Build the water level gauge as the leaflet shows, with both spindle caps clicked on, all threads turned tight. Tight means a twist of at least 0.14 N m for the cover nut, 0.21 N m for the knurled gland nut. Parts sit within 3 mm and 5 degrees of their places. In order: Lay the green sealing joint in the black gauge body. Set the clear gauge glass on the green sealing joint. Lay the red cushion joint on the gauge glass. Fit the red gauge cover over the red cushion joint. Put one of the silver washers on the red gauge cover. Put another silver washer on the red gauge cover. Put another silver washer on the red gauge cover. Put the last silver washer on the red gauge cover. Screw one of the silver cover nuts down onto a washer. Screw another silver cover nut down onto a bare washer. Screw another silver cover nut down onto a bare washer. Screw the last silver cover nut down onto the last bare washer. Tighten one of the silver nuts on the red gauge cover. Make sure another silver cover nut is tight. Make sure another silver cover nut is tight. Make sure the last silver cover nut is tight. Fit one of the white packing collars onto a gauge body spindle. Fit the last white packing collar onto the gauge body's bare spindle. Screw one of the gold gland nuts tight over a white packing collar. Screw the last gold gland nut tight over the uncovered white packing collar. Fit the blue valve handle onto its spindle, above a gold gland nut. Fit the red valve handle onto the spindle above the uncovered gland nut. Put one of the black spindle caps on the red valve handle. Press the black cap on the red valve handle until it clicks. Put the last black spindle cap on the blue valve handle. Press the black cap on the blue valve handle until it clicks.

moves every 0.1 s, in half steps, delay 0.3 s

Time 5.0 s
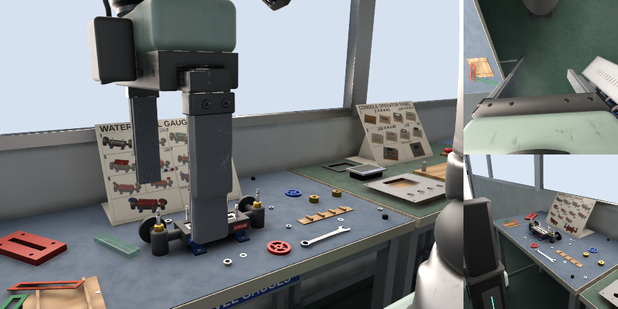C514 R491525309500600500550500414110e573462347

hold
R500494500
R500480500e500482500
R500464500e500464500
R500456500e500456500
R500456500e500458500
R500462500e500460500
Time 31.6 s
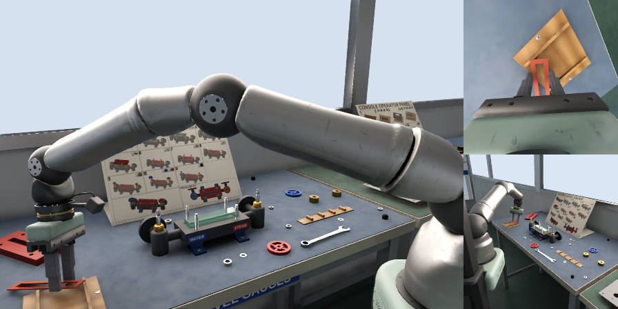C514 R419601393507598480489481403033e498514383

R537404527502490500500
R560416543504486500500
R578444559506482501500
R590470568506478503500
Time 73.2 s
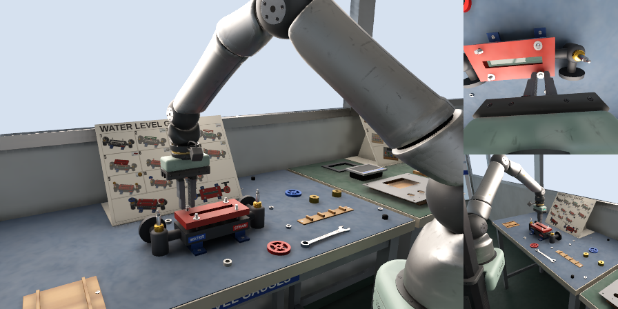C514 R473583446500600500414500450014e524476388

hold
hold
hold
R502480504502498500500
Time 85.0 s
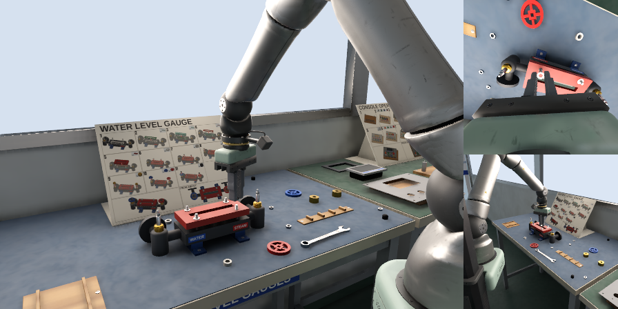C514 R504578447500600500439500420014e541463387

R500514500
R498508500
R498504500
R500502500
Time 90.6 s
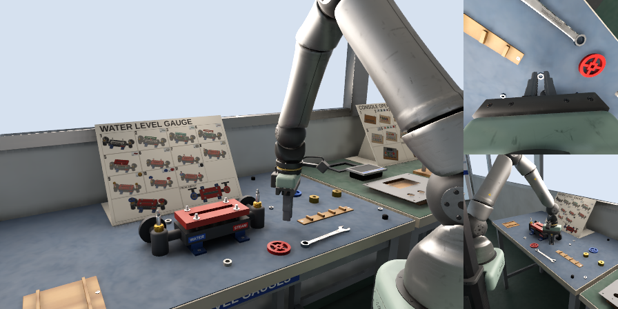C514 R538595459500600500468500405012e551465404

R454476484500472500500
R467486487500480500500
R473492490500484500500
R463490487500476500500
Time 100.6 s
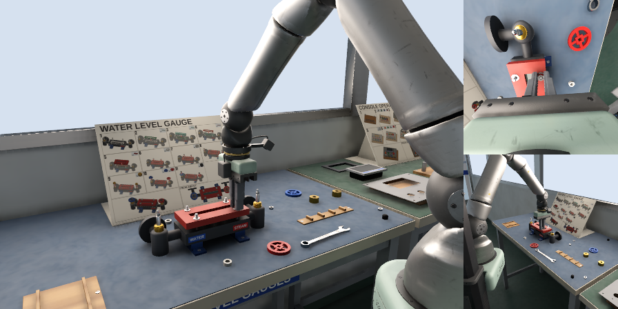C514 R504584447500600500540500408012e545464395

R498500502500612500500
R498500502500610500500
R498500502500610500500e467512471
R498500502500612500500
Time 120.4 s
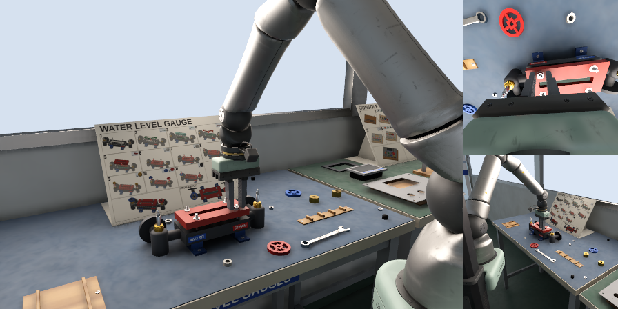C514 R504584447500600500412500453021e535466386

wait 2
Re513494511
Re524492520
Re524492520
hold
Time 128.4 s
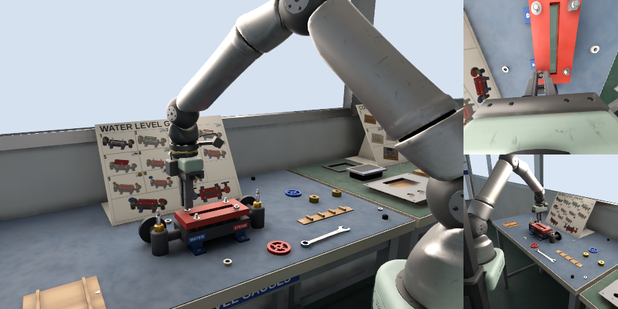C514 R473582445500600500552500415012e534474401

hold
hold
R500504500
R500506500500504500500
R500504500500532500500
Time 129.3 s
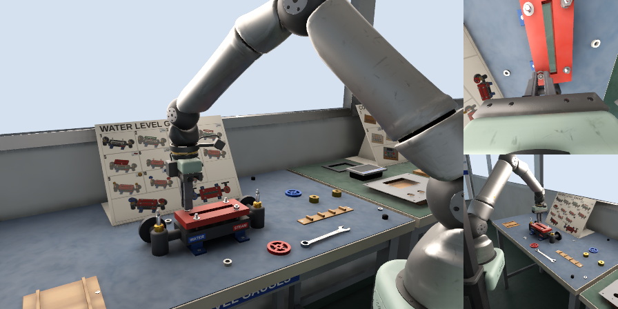C514 R473583446500600500536500407012e533474401

R500502502500612500500
R500502502500612498500
R500502502500612498500
R500502502502612500500
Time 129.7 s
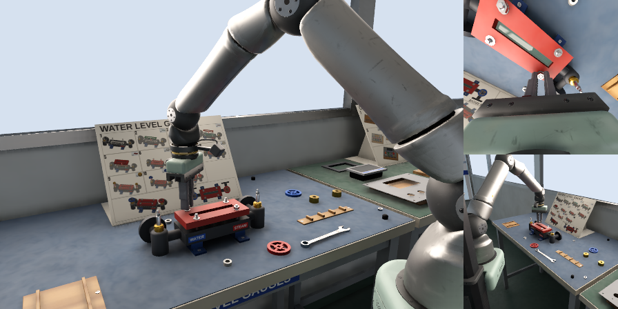C514 R473583446500600500458499409012e529474395

R500502502502612500500
R502502502500612500500
R502502502500612500500
R502502502500612498500e471518466
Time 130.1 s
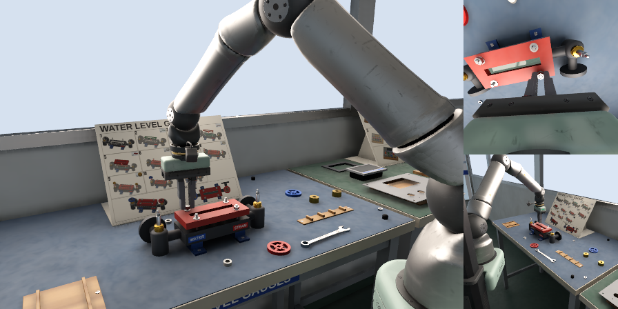C514 R473583446500600500404500472012e525476389

R502502502500612498500
R502502500502612498500
R502502500502610500500
R502502500500600500500
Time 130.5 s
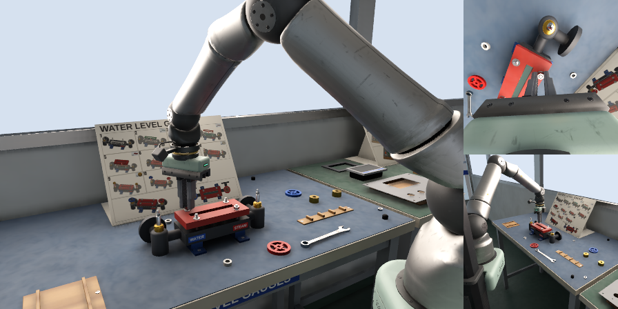C514 R473583446500600499416500554012e519478383

R502502500500586500500
R502502500500568498500
R500502500500550498510
R500502500500528500509
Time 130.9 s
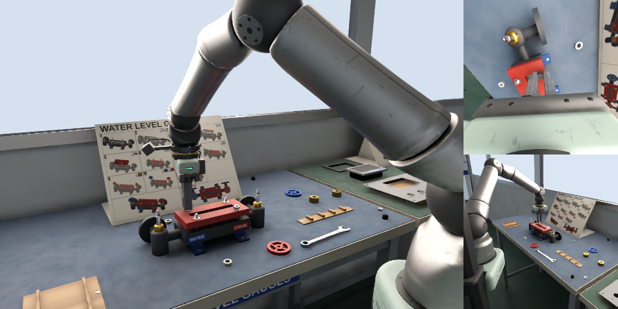C514 R473583446499600500480500598012e514482377

R500502500500508500500
hold
R500500500500494500500
R500500500500464500500
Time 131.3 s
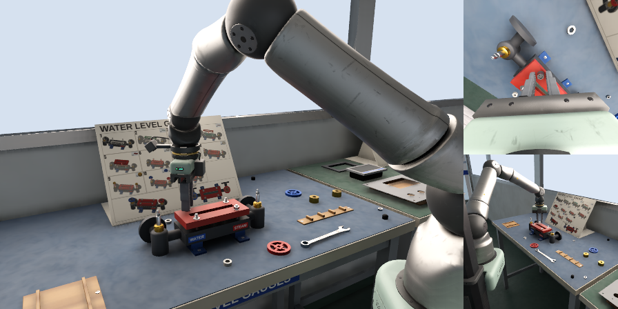C514 R473584446500600500512500599021e512484374

R500500500500432500500
R500500500500408500500
R500500500500392500500
R500500500500386500500
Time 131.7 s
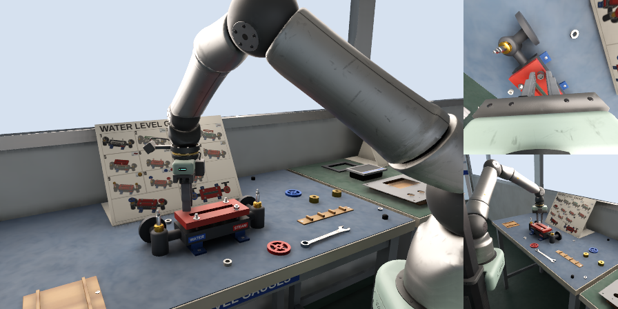C514 R473584446500600500492500600021e513484375

R500500500500384500500
R500500500500386500500
R500500500500386500500
R500500500500386500500
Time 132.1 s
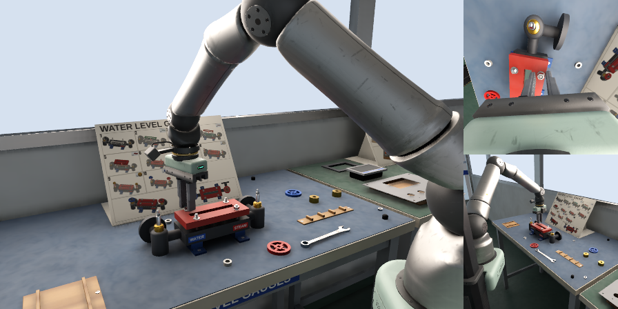C514 R473584446500600500422500562021e517480381

R500500500500386500500
R500500500500386500500
R500500500498384500500
R500500500500384500500e516496525
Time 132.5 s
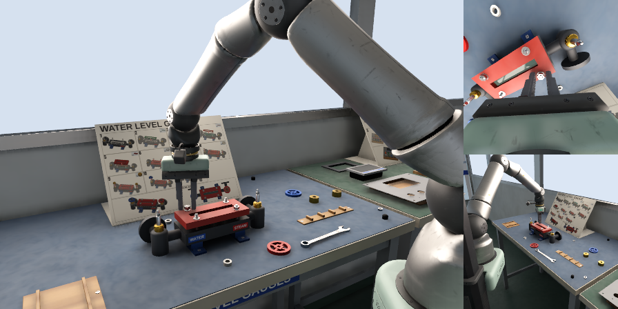C514 R473584446500600500402500479021e523476387

R500502502500386500500
R500502500500386500500
R500500502500386500500
R500500498500386500500
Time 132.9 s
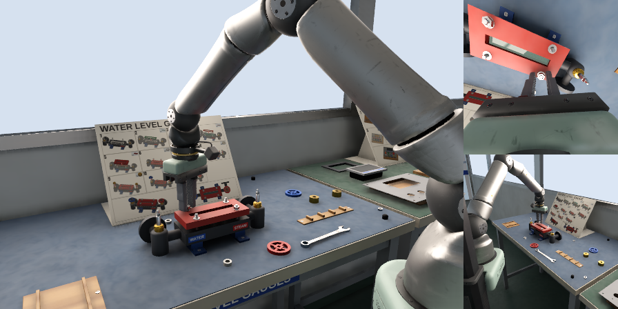C514 R473584446500600500454500411021e528475393

R500500498500384500500
R500500500500384500500
R500500500500386500500
R500502500500386500500
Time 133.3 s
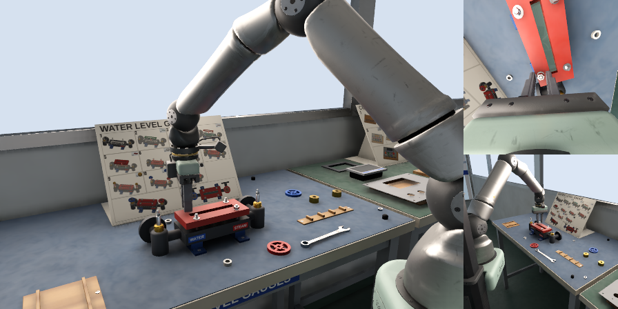C514 R473584446500600500540500408021e532474399

R500502500500388500500
R500500500500398500500
R500500500500410500500
R500500500500430500500
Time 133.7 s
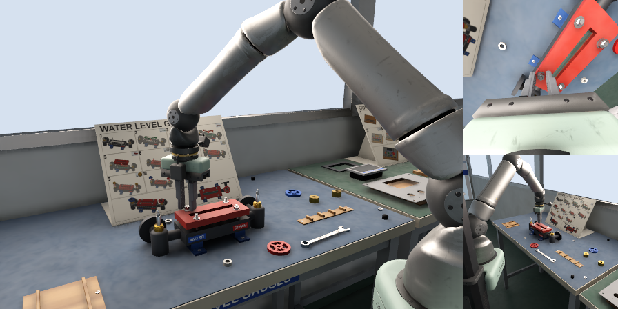C514 R473584446500600500596500472021e537475406

R500500500500450500479
R500500500500474500500
R500500500500492500500
hold
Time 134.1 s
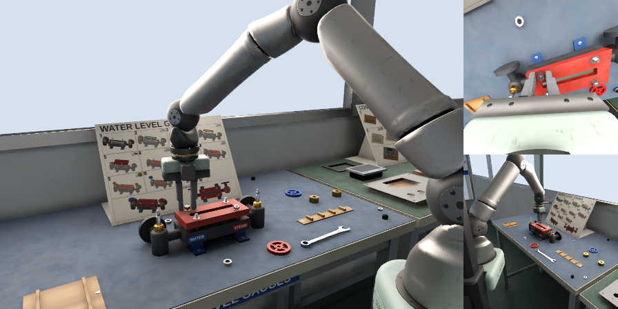C514 R473584446500600500594500533020e541476411

hold
hold
R500500500498534500500
R500500500500568500500
R500500500500590500500
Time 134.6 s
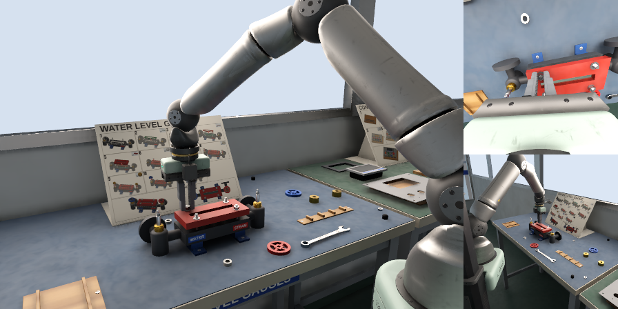C514 R473584446500600500592500540012e541476412

R500500500500604500500
R500500500500610500500
R500500500500610500500
R500500500500610498500
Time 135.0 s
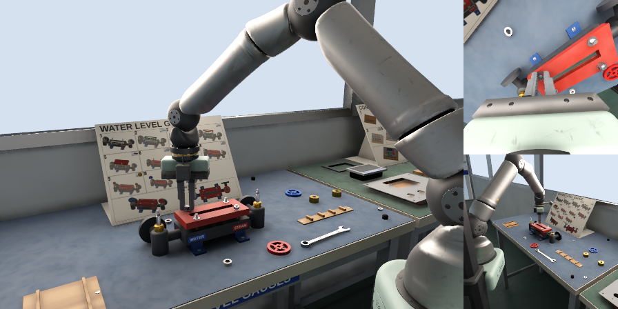C514 R473584446500600500599500487012e539475409

R500500500500610498500
R500500500500610500500
R500500500500610500500
R500500500500610500500
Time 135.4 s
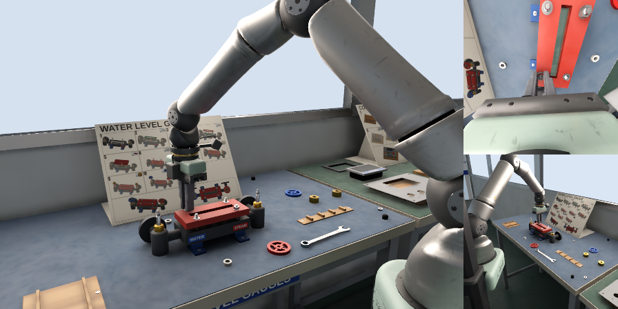C514 R473584446500600500555500417012e535474403

R500500500500610500500
R500500502500610500500
R500500502500610500500
R500500502500610500500e473508468
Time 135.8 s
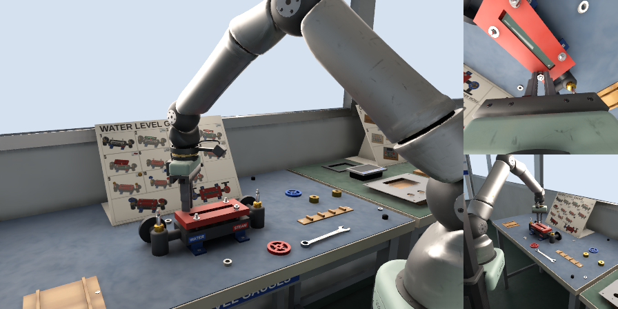C514 R473584446500600500474500403012e530474397

R500500502500610500500
R500500502500610498500
R500498502500610498500
R500498502502610500500
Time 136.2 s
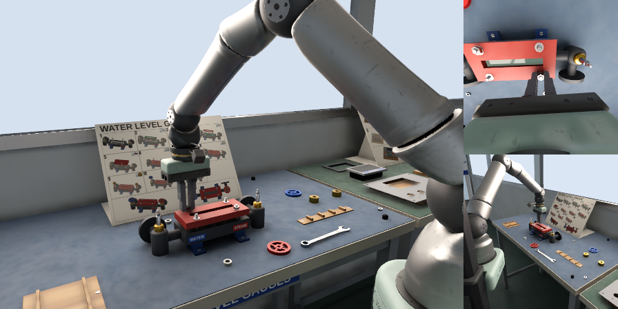C514 R473584446500600500411500455012e525476390

R500498502502610500500
R500498502500610500500
R500498502500608500500
R500498502502598500500
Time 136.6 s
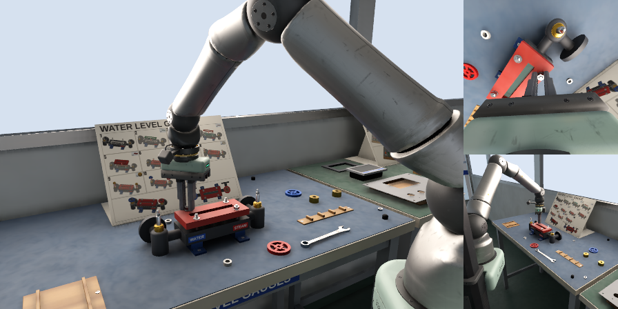C514 R473584446500600500407500537012e520478384

R500498502502586500500
R500498502500566500500
R500498502500548500510
R500498502500526500509
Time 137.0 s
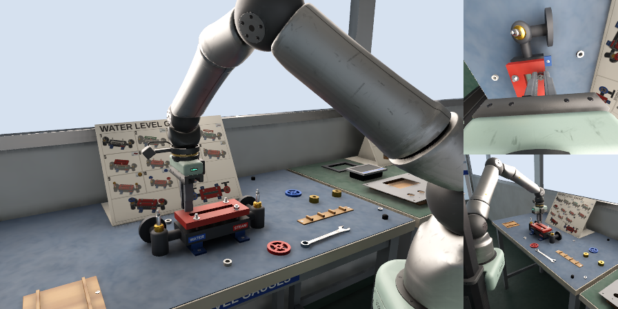C514 R473584446500600500460500592012e515481379

hold
hold
R502502498500494498500
R502502498500466500500
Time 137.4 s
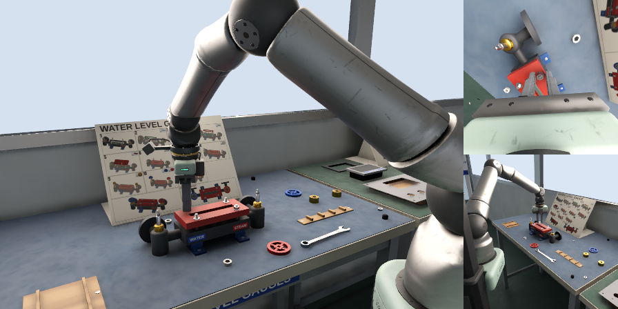C514 R473584446499600500490500599021e513483376

R500500500500432500500
R500498500500408500500
R500500500500392500500
R500500500500386500500
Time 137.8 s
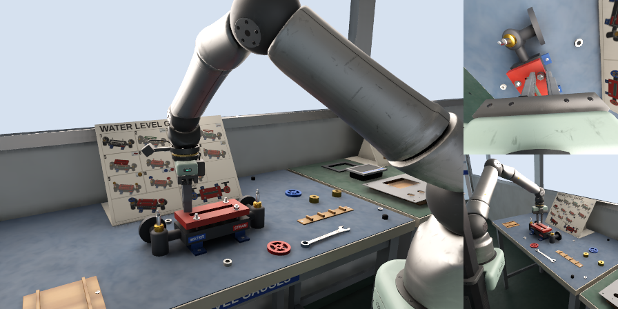C514 R473584446500600500472500596021e514483377

R500500500500386500500
R500500500500384500500
R500500500500384500500e520490524
R500500500500386500500
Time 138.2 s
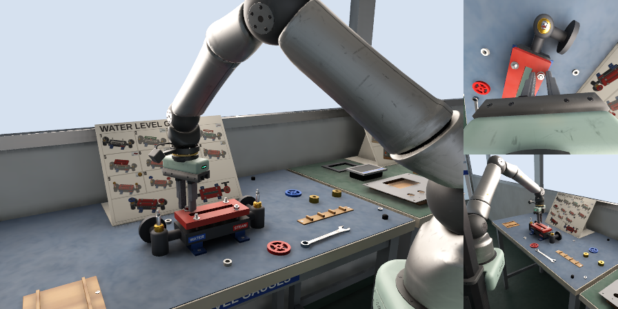C514 R473584446500600500411500545021e519479383

R500500500498386500500
R500500500498386500500
R500500500500384500500
R500500500500384500500
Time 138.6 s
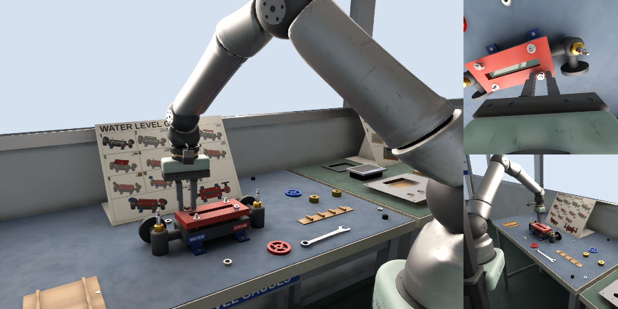C514 R473584446500600500409500459021e523476388

R500500500500386500500
R500500500500386500500
R500500500500386500500
R500500500500386500500
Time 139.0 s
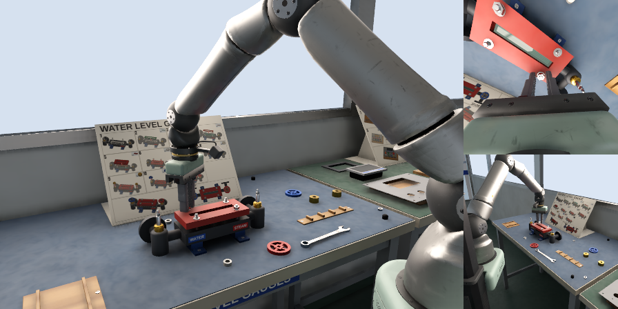C514 R473584446500600500474500403021e529475395

R500500500500386500500
R500500500500386500500
R500500500498386500500
R500500500498384500500
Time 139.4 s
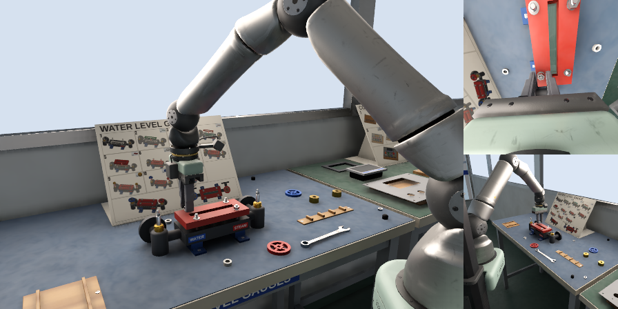C514 R473584446500600500558500419021e533474401

R500500500500386500500
R500500500500398502500
R500500500500412502500
R500500500500432500500
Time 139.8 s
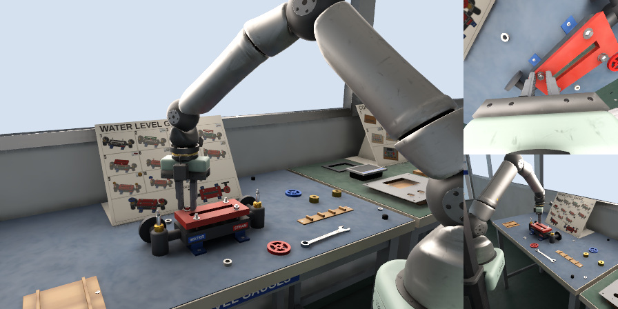C514 R473584446500600500600500493021e538475408

R500500500500450500479
R500500500500472500500
hold
hold
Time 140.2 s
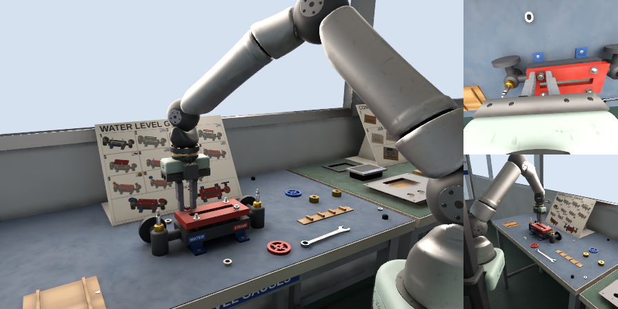C514 R473584446500600500585500552021e542476413

hold
hold
R502500500500534500500
R502500500500570500500
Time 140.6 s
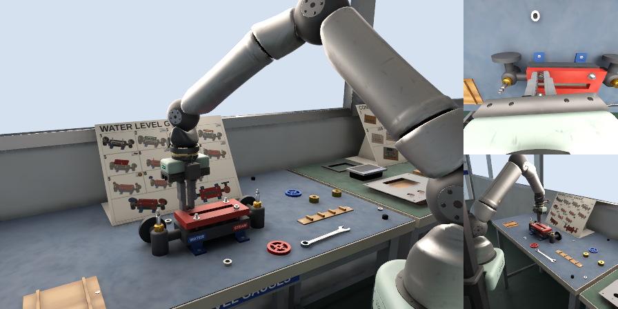C514 R473584446500600500581500559012e543477414

R502502500500594498500
R500500500500610500500
R500500500500614500500
R500500500500614500500e473496466
